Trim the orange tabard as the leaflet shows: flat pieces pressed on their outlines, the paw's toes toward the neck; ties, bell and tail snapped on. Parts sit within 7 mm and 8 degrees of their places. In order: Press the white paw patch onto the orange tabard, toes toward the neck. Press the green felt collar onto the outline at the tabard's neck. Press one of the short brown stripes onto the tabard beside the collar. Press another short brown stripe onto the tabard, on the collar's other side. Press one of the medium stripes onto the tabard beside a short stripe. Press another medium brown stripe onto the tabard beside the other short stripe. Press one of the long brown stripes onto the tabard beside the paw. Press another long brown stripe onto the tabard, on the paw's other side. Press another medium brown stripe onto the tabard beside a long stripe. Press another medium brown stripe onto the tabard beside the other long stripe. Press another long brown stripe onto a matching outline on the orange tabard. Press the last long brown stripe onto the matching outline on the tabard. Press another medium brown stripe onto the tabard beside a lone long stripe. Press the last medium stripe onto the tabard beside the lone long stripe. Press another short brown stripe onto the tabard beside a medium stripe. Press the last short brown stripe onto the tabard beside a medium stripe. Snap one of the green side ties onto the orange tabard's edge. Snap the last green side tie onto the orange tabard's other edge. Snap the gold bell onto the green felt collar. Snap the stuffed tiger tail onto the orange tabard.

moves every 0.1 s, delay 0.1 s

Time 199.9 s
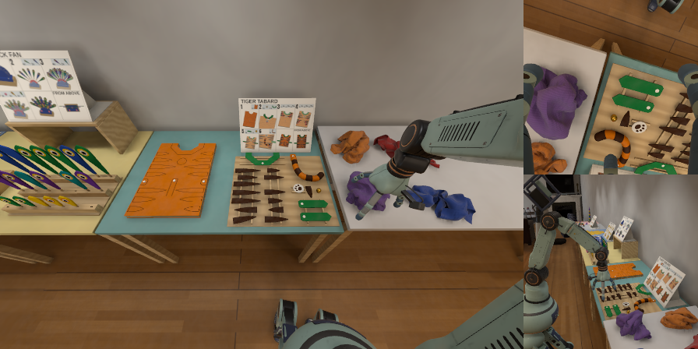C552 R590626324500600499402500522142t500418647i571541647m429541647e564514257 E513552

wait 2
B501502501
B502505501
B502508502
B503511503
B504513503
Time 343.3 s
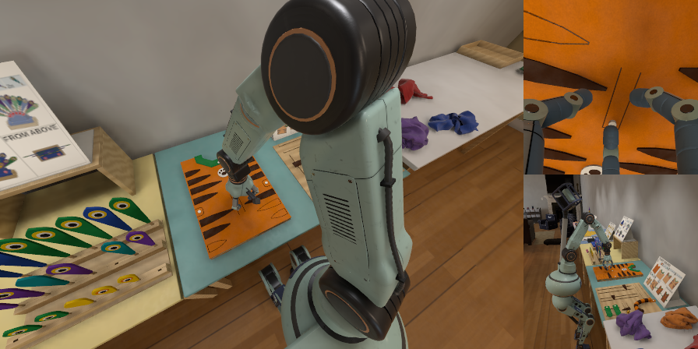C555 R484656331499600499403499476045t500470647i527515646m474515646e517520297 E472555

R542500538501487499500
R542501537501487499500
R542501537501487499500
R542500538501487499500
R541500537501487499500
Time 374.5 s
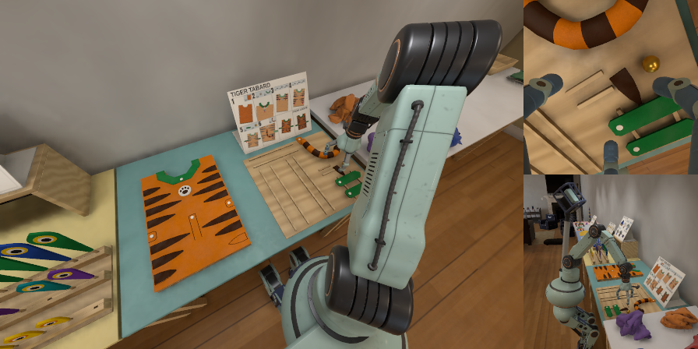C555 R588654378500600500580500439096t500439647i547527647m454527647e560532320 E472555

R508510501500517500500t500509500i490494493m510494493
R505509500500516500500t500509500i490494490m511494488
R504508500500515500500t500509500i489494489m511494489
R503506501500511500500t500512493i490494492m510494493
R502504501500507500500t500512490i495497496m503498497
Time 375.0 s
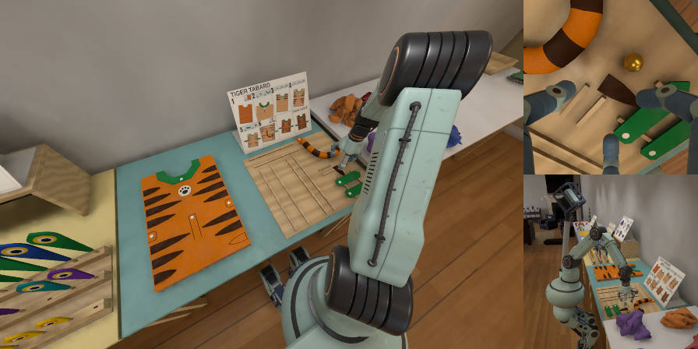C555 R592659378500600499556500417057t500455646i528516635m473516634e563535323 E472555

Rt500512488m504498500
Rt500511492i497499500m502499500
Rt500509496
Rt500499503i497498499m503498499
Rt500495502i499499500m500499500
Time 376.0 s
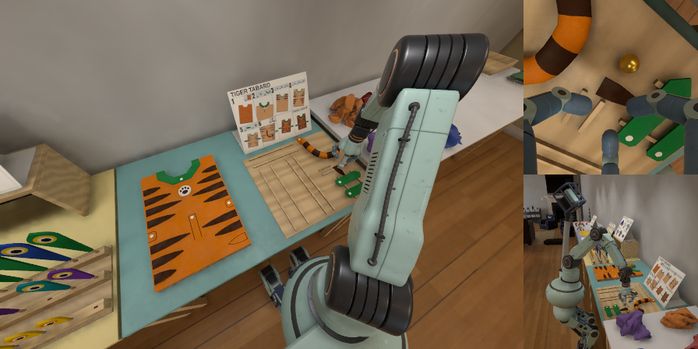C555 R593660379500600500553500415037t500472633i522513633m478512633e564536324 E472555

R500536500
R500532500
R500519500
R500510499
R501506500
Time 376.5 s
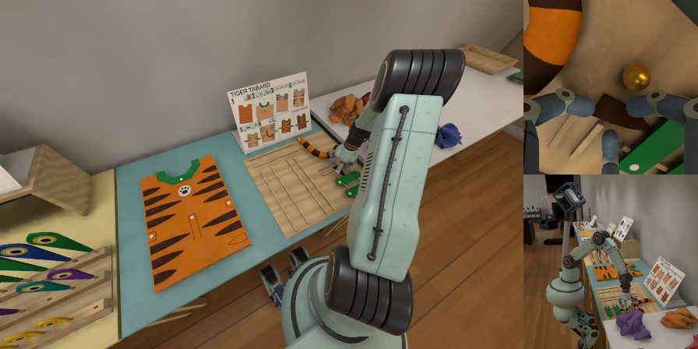C555 R592672378500600499553499415035t500474633i522513633m478512633e565542329 E472555

R501503500
hold
Rt500504500i496497500m505498500
hold
Rt500504500i496498500
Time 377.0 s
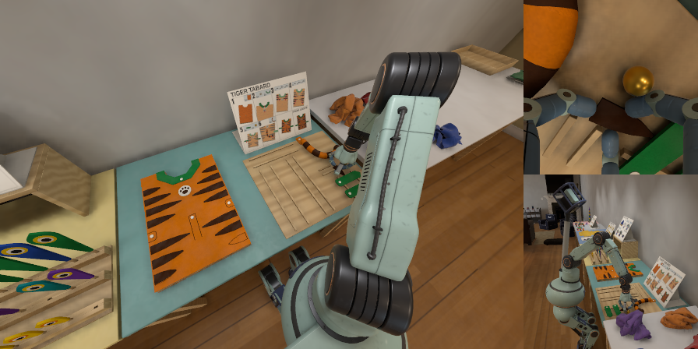C555 R593673378500600500553500415030t500477633i520511633m480511633e566543330 E472555

Rt500500499i498499499m502499499
Rt500502498i495497497m505497497
hold
R499501500501500500500m506497496
R499499500504500502500t500503498i493497496m507497496
R500496500507500504500t500504498
R500494500508500505500i492497496m508496496
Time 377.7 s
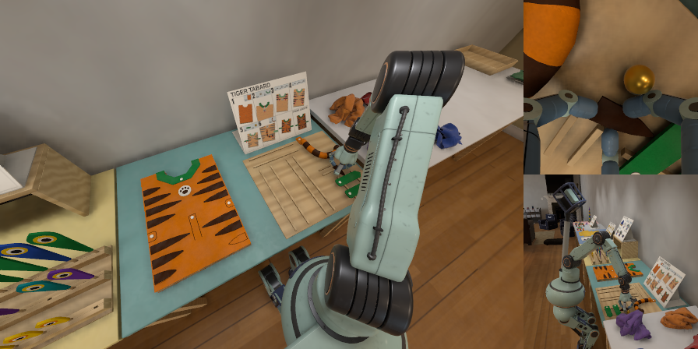C555 R592673378498600503553504415029t500477632i520511633m480511633e566543329 E472555

R500494501507500504500t500505498i491496495m509496495
R499496502505500503500
R498497504503500502500
R497497504498500499500
R498496503494500497500
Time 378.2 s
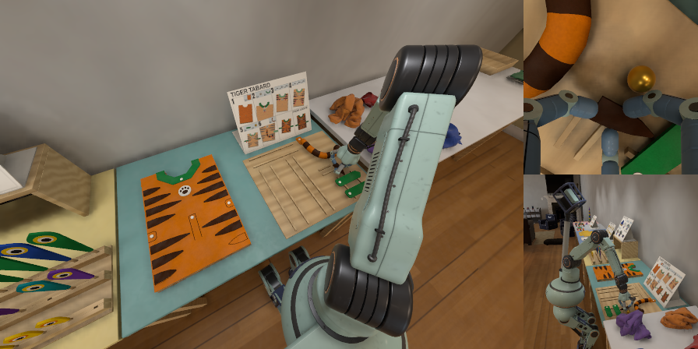C555 R591670380493599511552513416029t500477632i520511633m480511633e567540327 E472555

R499495502492500495500
R500495501491500494500
R500497501494500496500
hold
hold
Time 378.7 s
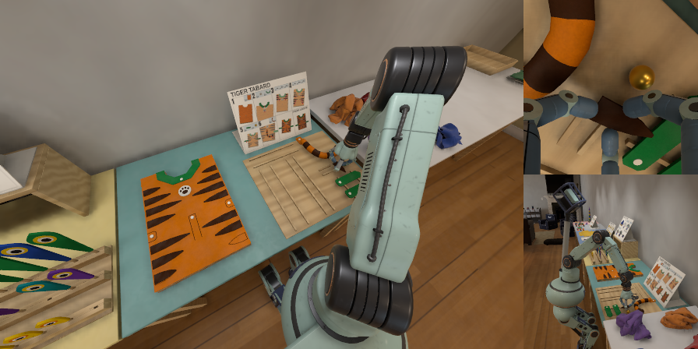C555 R592668380500600500553500415029t500477632i520511633m480511633e565541328 E472555

hold
hold
R499494500
R499488499
R496481496500496500500
R491477493500490500500
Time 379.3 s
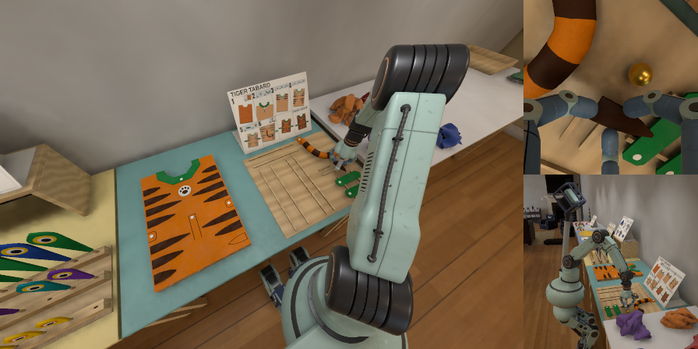C555 R591666380500600500553500415029t500477632i520511633m480511633e564539327 E472555

R482478487500480500500
R475483481500472500500
R472490478500468500500i490497495
R471495478499466500500
R469498477499465500500
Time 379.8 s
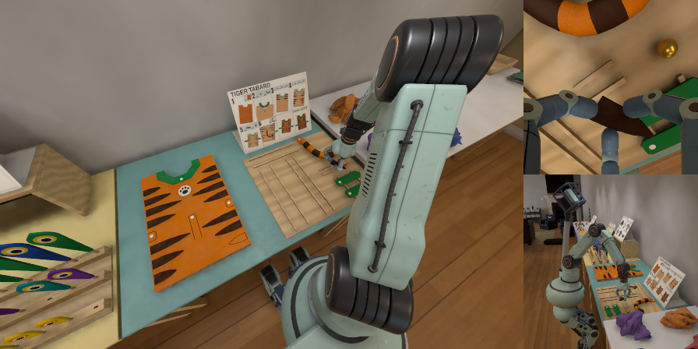C555 R580656371500600501585500448029t500477632i520511633m480511633e555527317 E472555

R469500477500465500500
R470500476500465500500
R470500477499465500500
R469500477499465500500
R469500477499465500500
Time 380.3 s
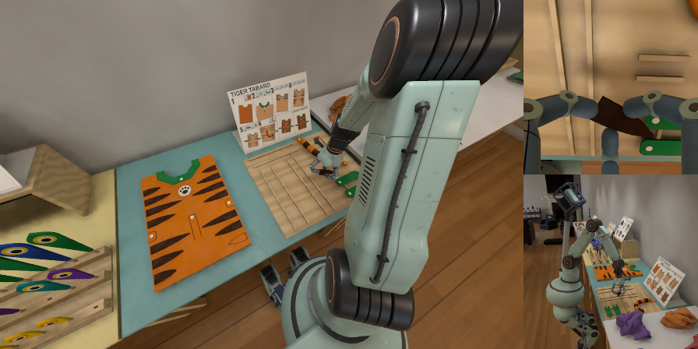C555 R563656358501600500599499512029t500477632i520511633m480511633e547521309 E472555

R470500476500465501500
R470501477500465501500
R469500479499465500500
R467500482499465500500
R465500484500465500500
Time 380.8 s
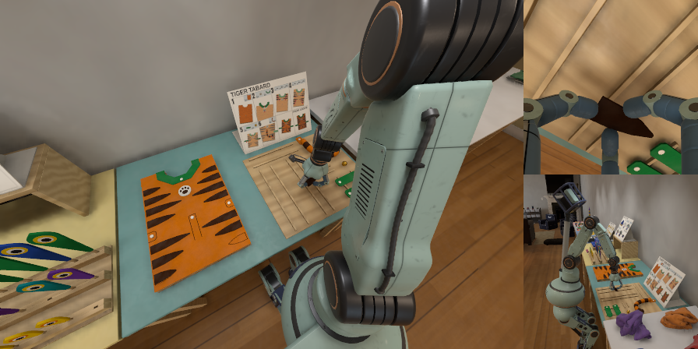C555 R548656347501600500575499566029t500478632i520511633m480511633e541518303 E472555

R464500486500466501500
R464500487499466501500t500504498i490497494m510497495
R464500487499465500500
R464500487500465500500
R464500487500465501500
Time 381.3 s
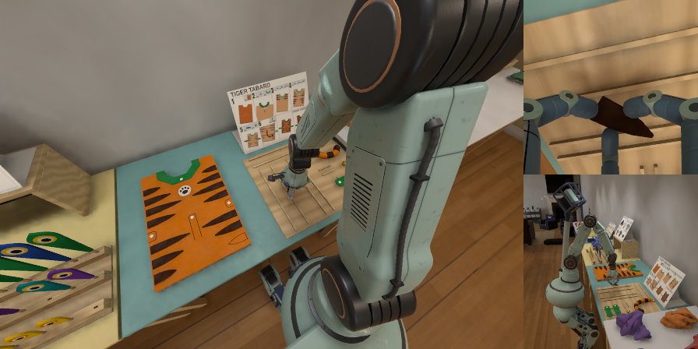C555 R527656339501600500513500599029t500478632i520511633m480511633e533516297 E472555

R464500486499465501500
R465500484499465501500
R466500482500466501500
R466500481500466501500
R468500480500466500500
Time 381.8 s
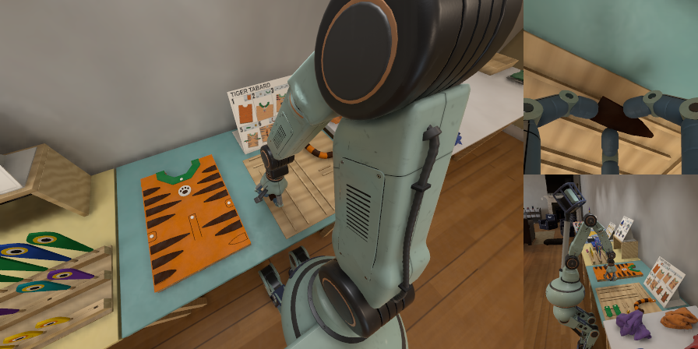C555 R510656331500600500454500589029t500478632i520511633m480511633e528516294 E472555

R469500478500465500500
R471500475499465500500
R474500473499466501500
R479500470499466501500
R482501467500466500500
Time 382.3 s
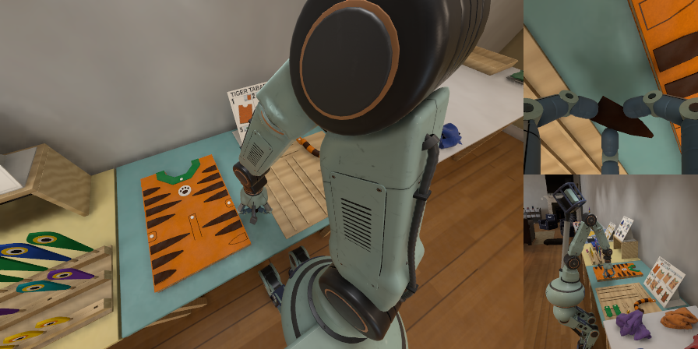C555 R493656318501600500409500542029t500478632i520511633m480511633e522516290 E472555

R484503466500466500500
R485506467499466501500
R487511471499466501500
R490516477499468500500
R493515484499476500500
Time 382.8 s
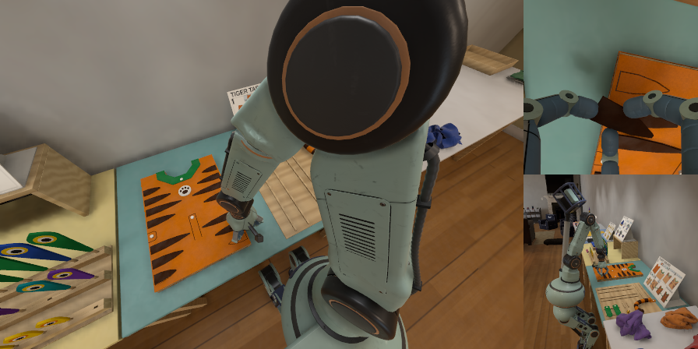C555 R485659301500600501402500479029t500478632i520511633m480511633e517516286 E472555

R495511490500485500500
R498506495500493501500
hold
R500500500500500500500t500503499i489497494m511497494
hold
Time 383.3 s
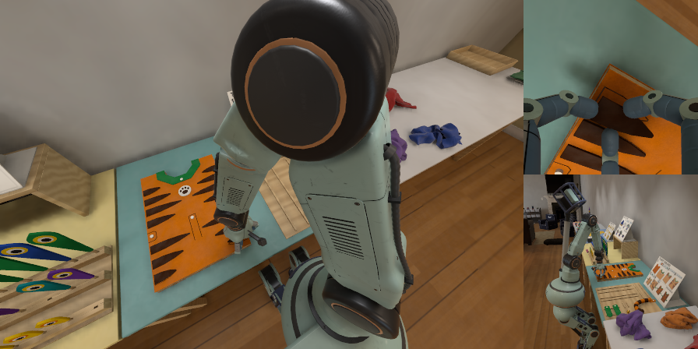C555 R482664296500600500411500454029t500478632i520511633m480511633e511519287 E472555

R500500500
R500501500
R500506500
R499511500m511498494
R499511500
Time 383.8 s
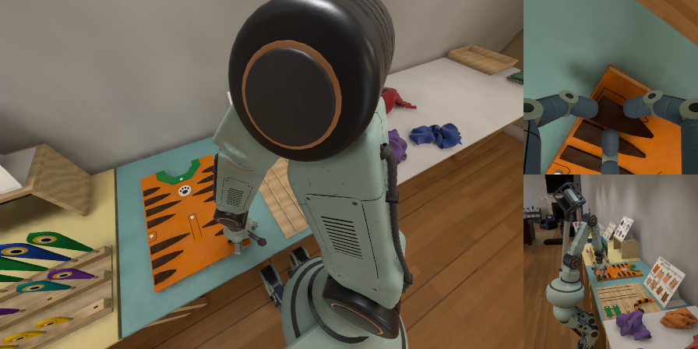C555 R482665296500600500411500454029t500478633i520511633m480511633e510519287 E472555

R500508500t500502499i492498496m508498496
Rt500501500i497499499m503499499
Rt500499500i501501500m499500500
R500500499500499500500t500497500i503501500m497501500
hold
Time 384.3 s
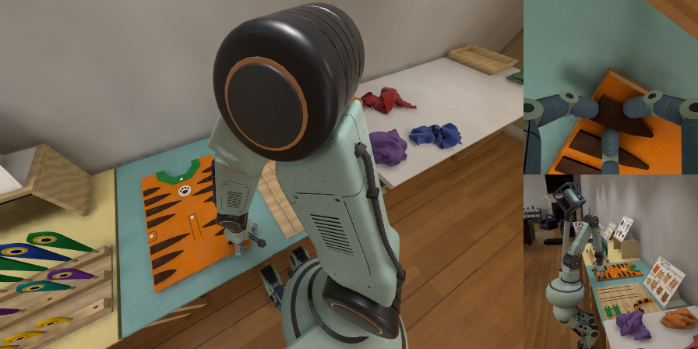C555 R482668296500600500411500454030t500477633i520511633m479511633e507522289 E472555

R500500500i502501500
Rt500499500m500501500
R500496501
R498492499
R491493495
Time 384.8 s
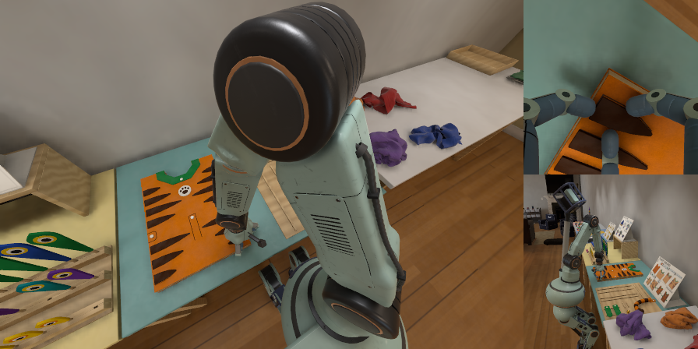C555 R482667296500600500412500453035t500475633i522512633m477512633e508521289 E472555

R483497491
R481501490
R485504491
R492508495
R497510498
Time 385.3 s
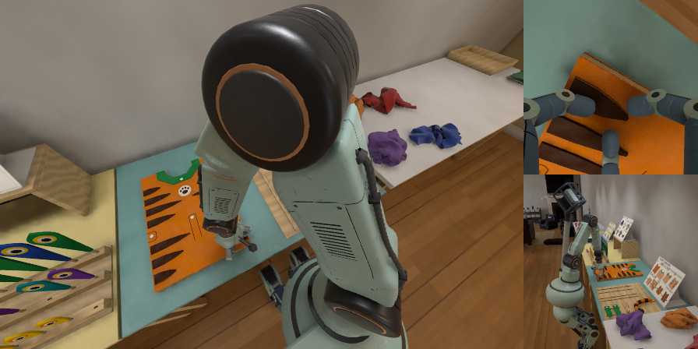C555 R475666292501600500412501453035t500474633i522512633m478513633e505522286 E472555

R500507500
hold
Rt500499503
hold
R499502500t500499504
R499496500
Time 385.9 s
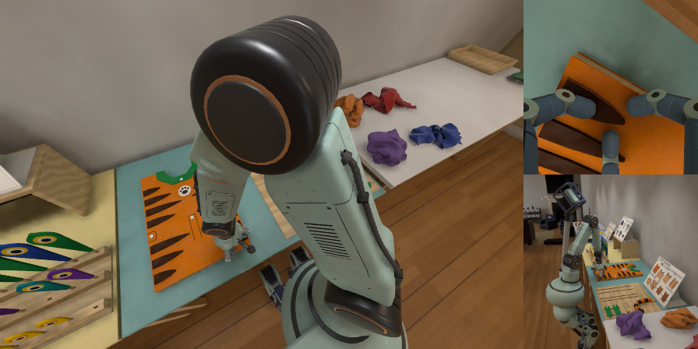C555 R474668291501600501412501453035t500475631i522512633m478513633e503523286 E472555

R499488500t500498504
R500478500
R501470500t500500499
R501472500t500501498
R500480499
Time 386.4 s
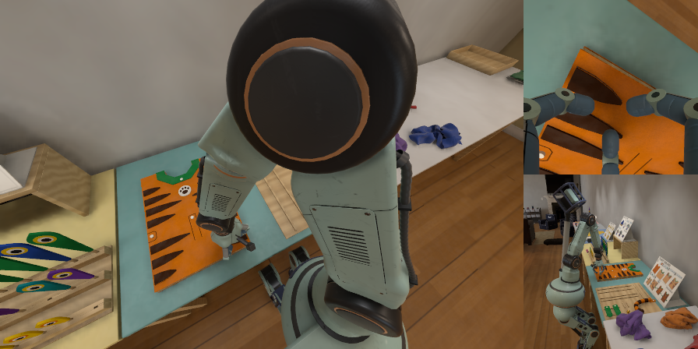C555 R474658291500600501412500453036t500474634i522512633m478513633e511518283 E472555

R499490500
R499497500
hold
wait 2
Rt500493506i506504506m494504506
Rt500479513i520512514m479512514
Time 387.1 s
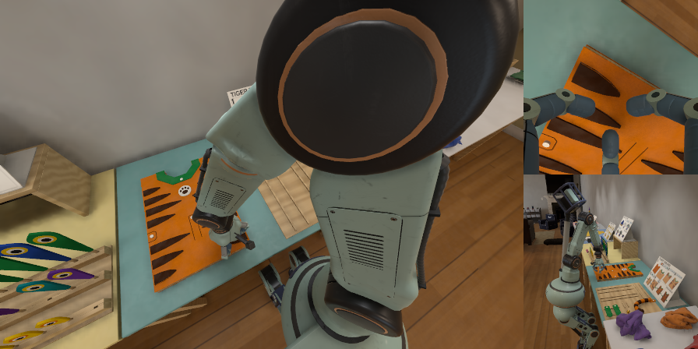C555 R474654291500600500412500453038t500473634i524513634m476513635e516515281 E472555

Rt500457514i533519514m467519514
Rt500457508i537522508m463521508
Rt500469501i526515501m474515501
Rt500484498i517510498m483510498
hold
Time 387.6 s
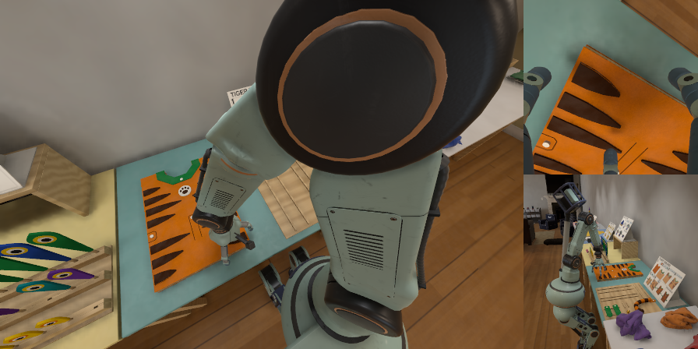C555 R474654291500600500412500453140t500421648i567539648m432539648e515515281 E472555

hold
R505500507500505500500t500505500i495498499m505497499
R509500516500510500500t500514500i489494500m511494500
R514500528500518499500m509495499
R517500537500525499500t500509499i491495499m509495499
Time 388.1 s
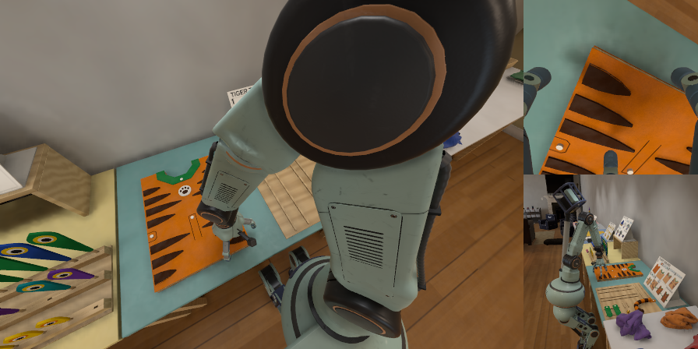C555 R478654298501600500405501468125t500431647i561536647m438535647e517515283 E472555

R522500540500529498500t500505499i491495499m509495499
R527500540501531498500t500504500i491494500m510494500
R530500538501531498500t500505500i490494500m511494500
R533500536500530498500t500506500i489494500m511494500
R536500533500531497500t500508500i490494500m510494500
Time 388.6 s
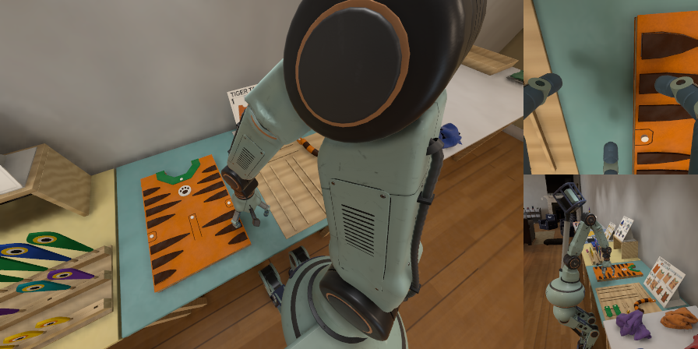C555 R491654317503600499402503517100t500438647i549528647m452528647e521515289 E472555

R539500530500531497500t500508500i490494500m510494500
R541500528500531498500t500508500i490494500m510494500
R542500526500531498500t500508500i490494500m510494500
R544500523499531498500t500508500i496497500m504498500
R545500520499531498500t500512500i496497500m504498500
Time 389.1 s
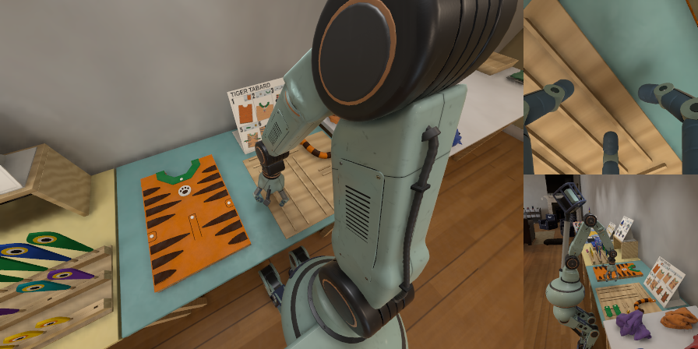C555 R515654333504600494432507573067t500452647i533519647m467519647e529516296 E472555

R547500518499531498500t500512500i496498500m503498500
R547500515499530498500t500501500i497499500
R547500512499531498500t500503499i492496498m508495498
R548500509499531498500i498499500m502499500
R549500507498531499500t500508499i495497499m505497499
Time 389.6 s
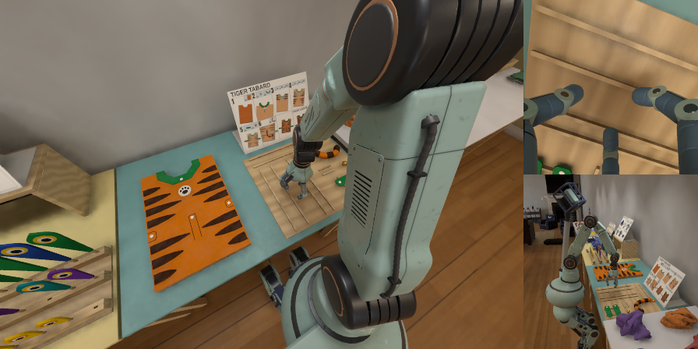C555 R538654341502600490478510597052t500461646i527516646m473516646e536517300 E472555

R549500506498530499500t500503501i503502501m497502501
R549500507499530499500t500501500i499499500m501500500
R548501508499530500500t500500501i503502501m497502501
R547500512498531500500
R547500516498531500500
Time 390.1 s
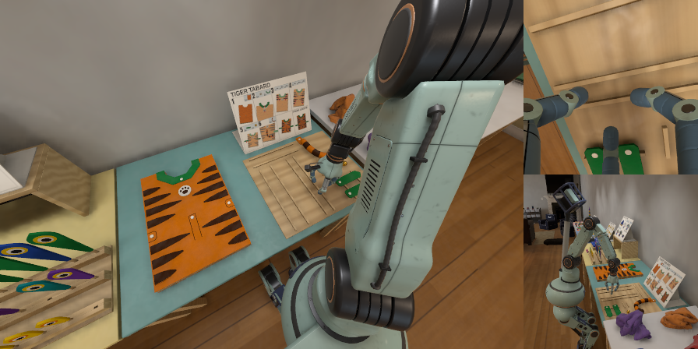C555 R564654345494599488534513593050t500465647i528516647m472516646e548519305 E472555

R545500520498531500500
R544500522499530500500
R541502522499529500500
R538504521499527500500
R529505516500520500500
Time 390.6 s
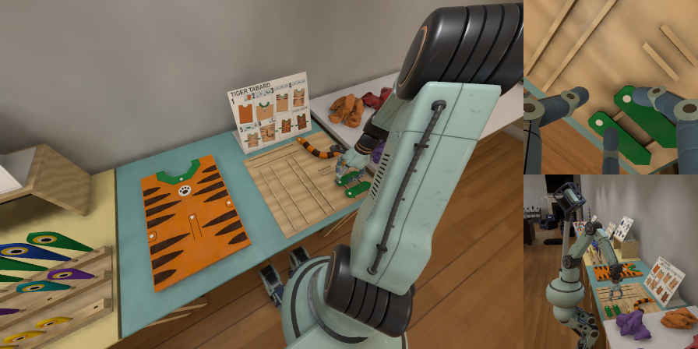C555 R589655357486599490582517555052t500466647i529517647m471517647e564528315 E472555

R520505511500513500500
R510503506501506500500
hold
hold
hold
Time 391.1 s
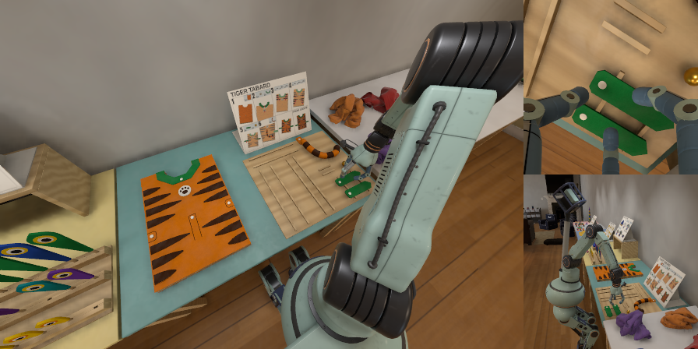C555 R595656360485599492588517545052t500466647i529517647m471517647e568530317 E472555

R500516499
R500530499
R500527499
R500516500
R500510500
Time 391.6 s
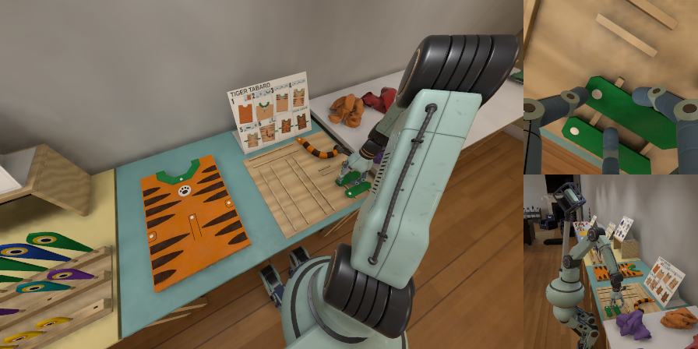C555 R594666360485599492588517545052t500466647i529517647m471517647e570535321 E472555

R500507500
R500503500
hold
hold
Rt500506500i495497500m505497500
hold
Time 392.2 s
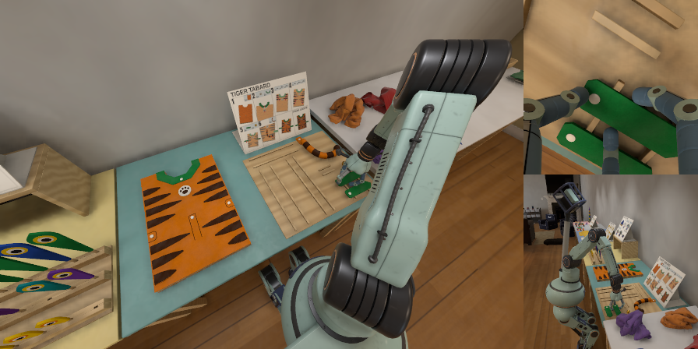C555 R594668360485599493588517545052t500466647i529517647m471517647e571537323 E472555

Rt500506500i495497500m505497500
Rt500502499i497498499m503498499
Rt500504498i493496497m507496497
Rt500505497i491495496m509496496
hold
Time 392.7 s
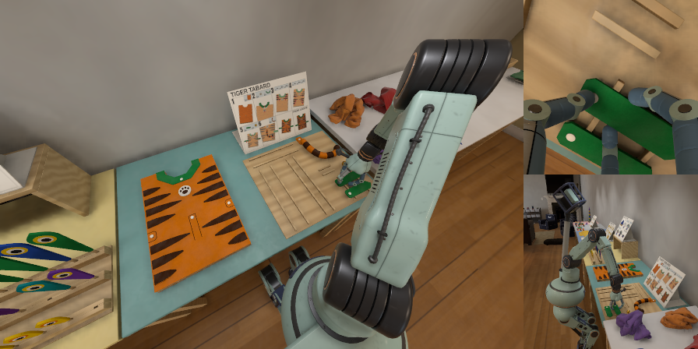C555 R595668360485599493588517545041t500473646i526514647m474513647e571537323 E472555

Rt500502499
Ri492499498
hold
hold
R499490500
R496480499500499500500
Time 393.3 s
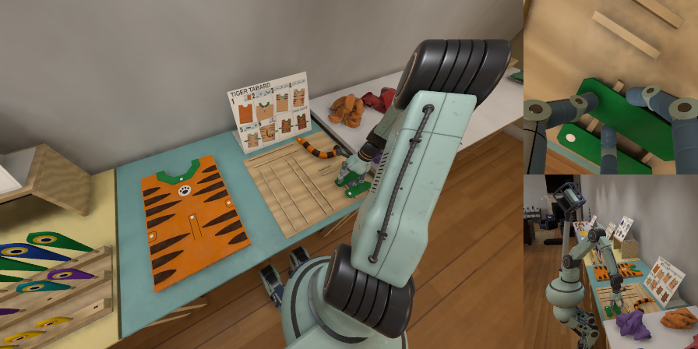C555 R594668360485599493588517545037t500477644i526511646m475512646e571537322 E472555

R483475494499495500500
R467476489499490500500
R456483487500484500500
R450492485500479500500
R448498485499477501500
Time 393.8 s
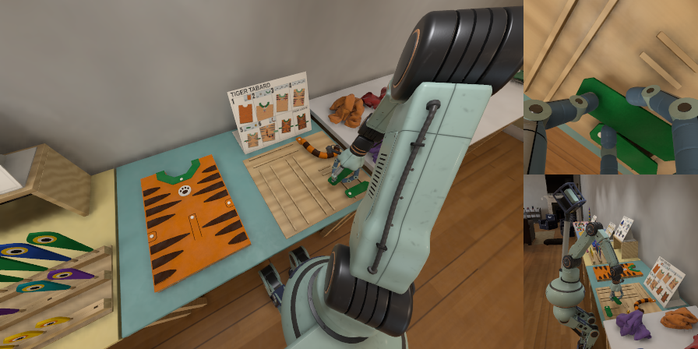C555 R577656354488599489575516564037t500477644i526511646m475512646e558526314 E472555

R448500486499477501500
R448500488499477501500
R447500489499477501500
R448500490500477501500
R446500489500477501500
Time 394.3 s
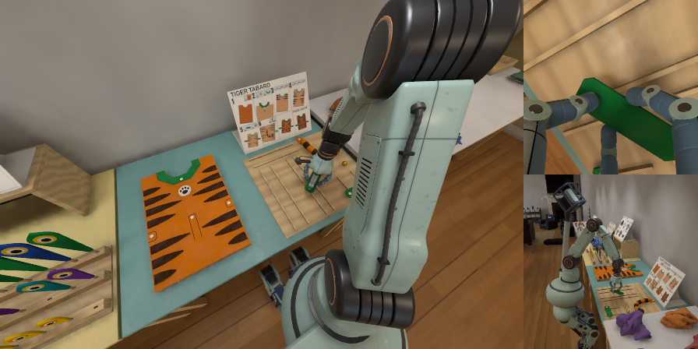C555 R551656348493598484545517588037t500477644i526511646m475512646e546522310 E472555

R447500489499477501500
R447500489499477501500
R447500487499477501500
R447500485499477501500
R449500483500477501500
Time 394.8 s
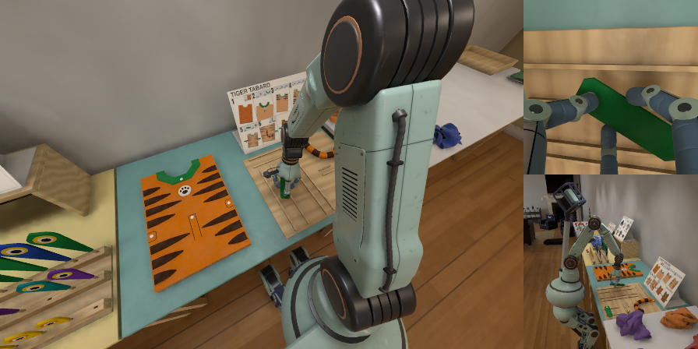C555 R522656341500598481503519598037t500477644i526511646m475512646e533521306 E472555

R450500481500477501500
R451500479499477501500
R450500478499477501500
R451500477499477500500
R451500477499477500500
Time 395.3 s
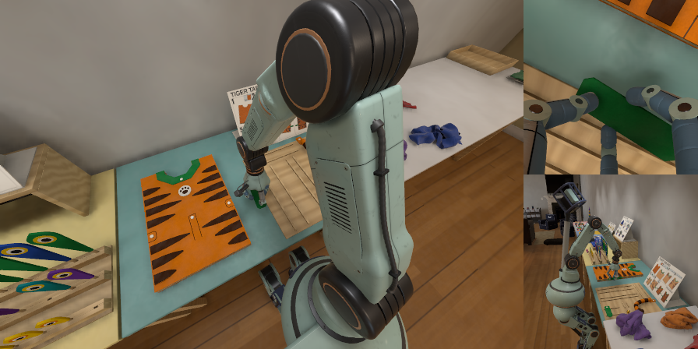C555 R493656329509598483457519588037t500477644i526511646m475512646e517523301 E472555

R450500478499477501500
R449500479499477501500
R449500480499477501500
R450500482499477501500
R449500482500477500500
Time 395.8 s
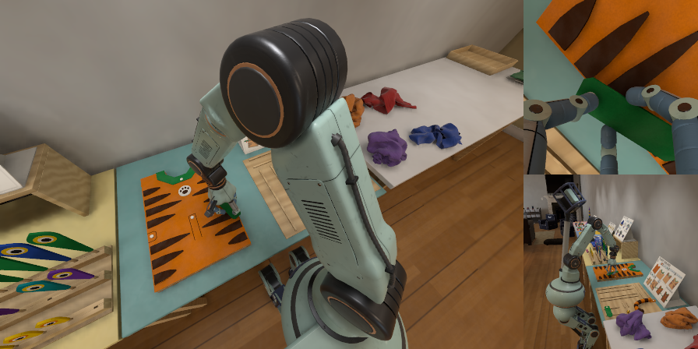C555 R468656318515598487426520564037t500477644i526511646m475512646e506526297 E472555

R449500482500477500500
R449500483499477500500
R449500483499477501500
R449500483500477501500
R449500482500477500500
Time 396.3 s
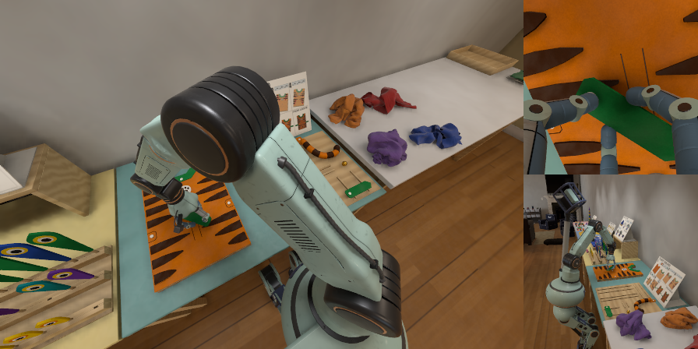C555 R438656308520598495405521523037t500477644i526511646m475512646e487537290 E472555

R449501483500477500500
R448501483500477501500
R449500483500477501500
R449500483500477500500
R450502483500477500500
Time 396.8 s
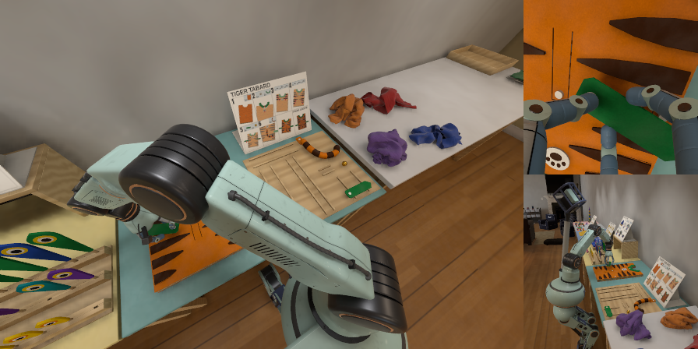C555 R410656299522598504405522480037t500477644i526511646m475512646e471553282 E472555

R454504484500479500500
R463506487500484501500
R475507492500490501500
R488505497
R497502499
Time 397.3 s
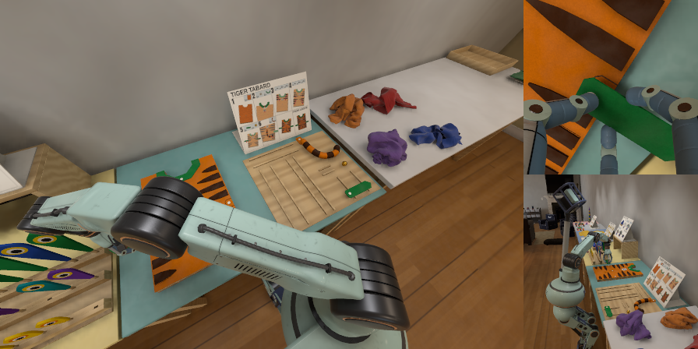C555 R393659293520598509413522457037t500477644i526511646m475512646e462568276 E472555

R500500500500500501500
hold
R500501500
R500506501
R500510502
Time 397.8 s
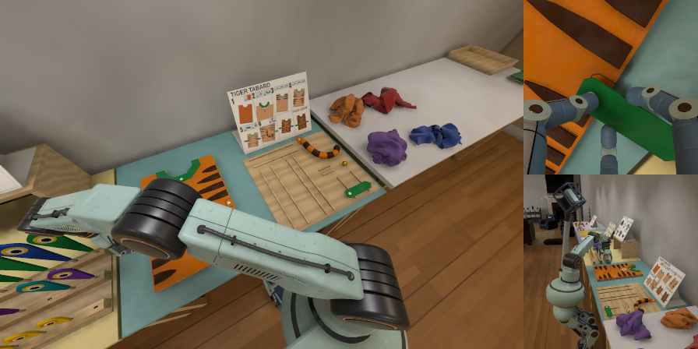C555 R393660293520598509413521456037t500477644i526511646m475512646e462569276 E472555

R500510502
R500508501
R500507500
R500506500
R500506500
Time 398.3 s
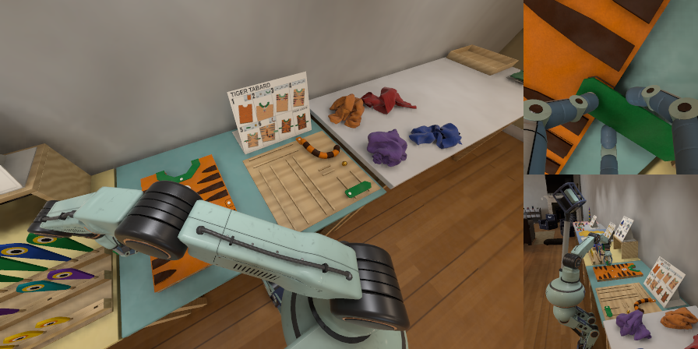C555 R393664294520598509413521456037t500477644i526512646m475512646e461571276 E472555

R500507500
R500511500
R500514500
R500514500
hold
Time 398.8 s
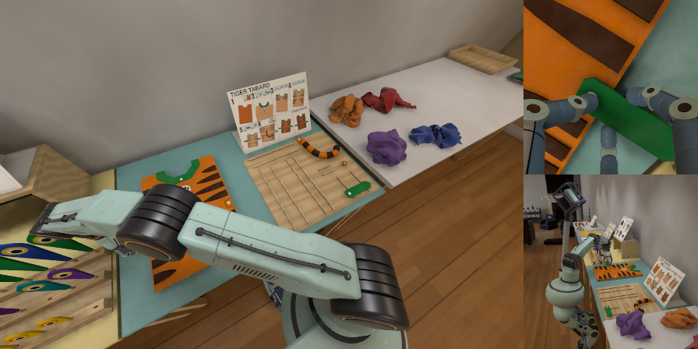C555 R392665294520597510413522457037t500477643i526512646m475512645e460573276 E472555

hold
R499507501t500503501i488496496m511496497
R499502501t500504500i486496495m513496496
R500499501
R500497501i486496495
hold
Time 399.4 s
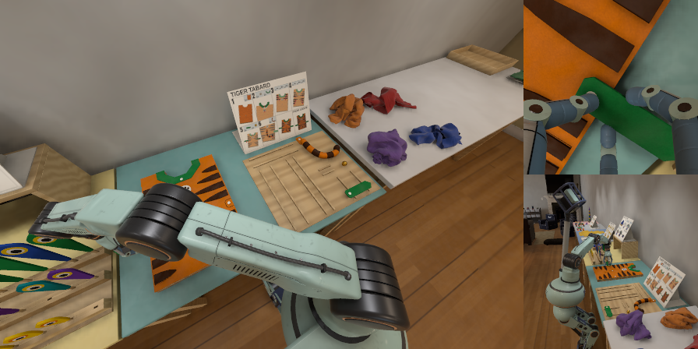C555 R393665294520597509413522457036t500478643i526511646m475511646e461572276 E472555

R500497500m513496495
hold
hold
R500499501
R500501501
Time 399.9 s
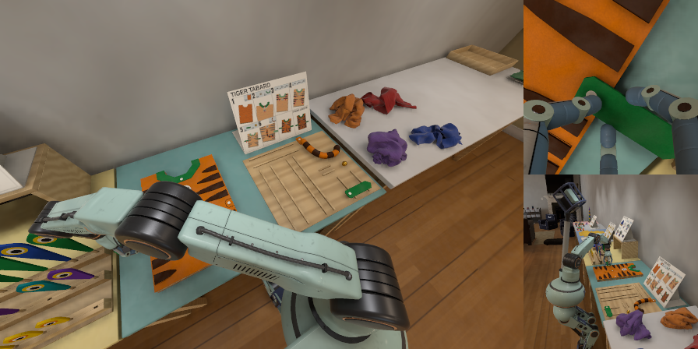C555 R393665294520598509413522456034t500481643i526511646m475511646e461571276 E472555

Rt500496501i490498497m508499497
Rt500489503i498503500m500503500
Rt500485504i504506501m495507501
Rt500487503i504506501m494507501
Rt500494501i503506500m494506501
